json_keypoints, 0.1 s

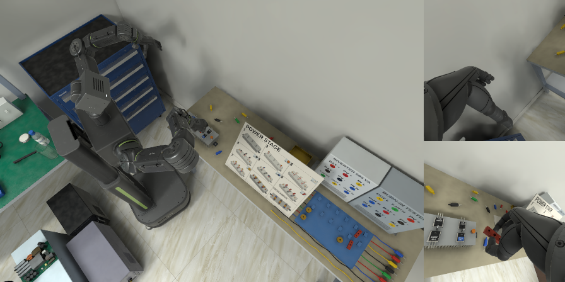R 417 -181 184, 0 0 -100, 93 -36 0, 5, tips 15 26 91, 15 49 91, 6 38 53, -9 36 47, -18 35 43. L 449 332 312, 0 0 -100, -100 0 0, 81, tips 13 10 103, 18 -89 104, 3 -90 105, -11 -90 102, -24 -88 86. Base. Camera 169 -757 1211, 22 42 -88, 82 -57 -7
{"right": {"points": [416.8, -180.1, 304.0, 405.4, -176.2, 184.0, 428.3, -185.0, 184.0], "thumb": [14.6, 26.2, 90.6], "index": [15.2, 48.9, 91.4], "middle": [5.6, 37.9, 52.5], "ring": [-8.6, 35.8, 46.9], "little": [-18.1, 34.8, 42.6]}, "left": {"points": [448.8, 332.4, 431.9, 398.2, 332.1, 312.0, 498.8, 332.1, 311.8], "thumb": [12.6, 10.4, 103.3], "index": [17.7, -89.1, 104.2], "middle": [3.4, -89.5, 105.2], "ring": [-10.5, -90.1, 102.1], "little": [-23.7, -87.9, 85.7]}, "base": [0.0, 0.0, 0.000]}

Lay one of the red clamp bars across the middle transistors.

{"right": {"points": [416.4, -181.0, 304.0, 406.9, -177.7, 184.0, 426.1, -185.0, 184.0], "thumb": [15.5, 30.9, 88.9], "index": [16.2, 43.4, 88.5], "ring": [-8.7, 36.0, 46.5], "little": [-17.8, 34.8, 42.7]}, "left": {"points": [448.3, 331.5, 432.3, 397.8, 331.3, 312.4, 498.4, 331.2, 312.2]}, "base": [-1.3, 20.6, -0.005]}
